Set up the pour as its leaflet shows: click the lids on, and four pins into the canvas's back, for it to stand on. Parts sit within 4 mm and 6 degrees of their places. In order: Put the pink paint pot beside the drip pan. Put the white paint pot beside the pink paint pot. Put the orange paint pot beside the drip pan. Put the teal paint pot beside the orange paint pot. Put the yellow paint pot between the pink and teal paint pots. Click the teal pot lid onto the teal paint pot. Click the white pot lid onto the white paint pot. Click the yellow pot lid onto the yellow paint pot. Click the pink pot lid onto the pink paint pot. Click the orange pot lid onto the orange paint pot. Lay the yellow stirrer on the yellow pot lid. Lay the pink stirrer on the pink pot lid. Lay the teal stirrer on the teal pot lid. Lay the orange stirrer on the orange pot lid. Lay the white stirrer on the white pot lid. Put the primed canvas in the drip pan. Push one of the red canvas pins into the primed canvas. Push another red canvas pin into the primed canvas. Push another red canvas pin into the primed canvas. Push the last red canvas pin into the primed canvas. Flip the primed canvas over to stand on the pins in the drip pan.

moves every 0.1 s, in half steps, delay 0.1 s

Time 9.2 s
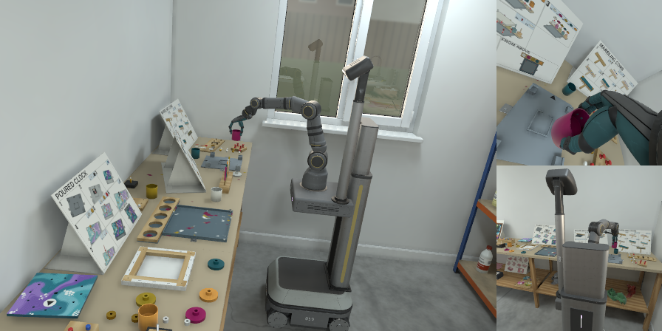C520 R496650799500600500406500535044t513510605i517566605m503568606e593598759

R474500392500474500500
R479498417499480501500
R487500453499488501500
R494500478
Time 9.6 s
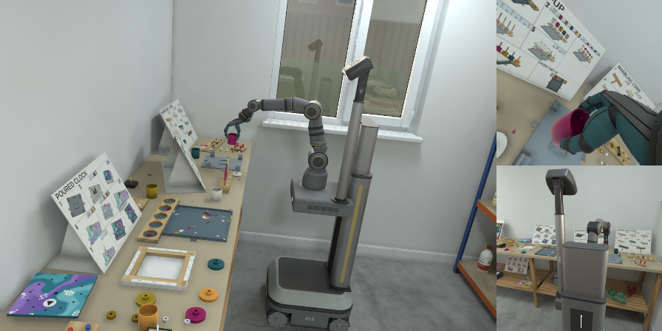C520 R492650781500600501402499521044t513510605i517566605m503568606e593598757

R499500496499498499500
hold
hold
hold
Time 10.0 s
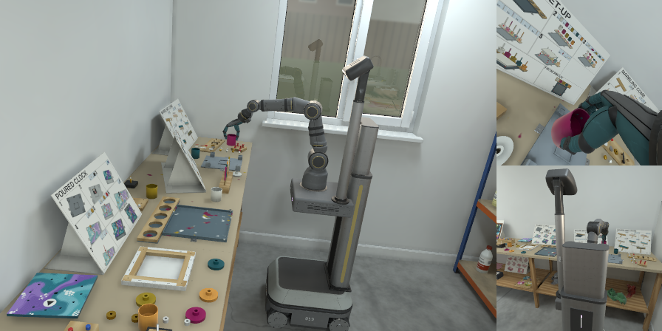C520 R492650779500600500402500519044t513510605i517566605m503568606e593598757

B501503500
B502508500
B503516500
B504523500
